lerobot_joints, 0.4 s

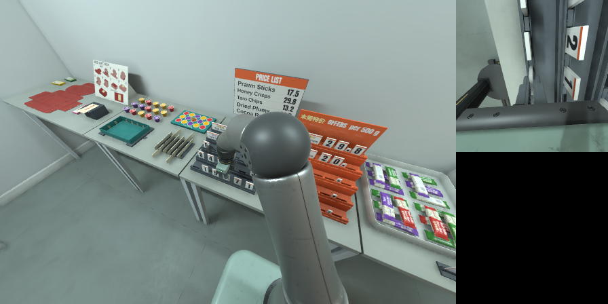R joints -55 33 -11 105 8 43 -50, 388 368 61, 0 0 -100, 100 0 0, 5. Torso joints 533. Base. Camera 5 183 684, 62 29 -73, 42 -91 0
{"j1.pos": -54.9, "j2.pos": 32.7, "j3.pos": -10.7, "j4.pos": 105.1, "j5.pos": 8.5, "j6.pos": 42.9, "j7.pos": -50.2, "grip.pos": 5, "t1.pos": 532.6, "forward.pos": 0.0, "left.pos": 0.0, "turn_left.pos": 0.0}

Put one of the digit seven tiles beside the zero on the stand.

{"j1.pos": -55.0, "j2.pos": 31.7, "j3.pos": -10.8, "j4.pos": 104.9, "j5.pos": 8.1, "j6.pos": 44.1, "j7.pos": -49.9, "grip.pos": 0, "t1.pos": 532.6, "forward.pos": 0.0, "left.pos": -0.1, "turn_left.pos": 0.0}
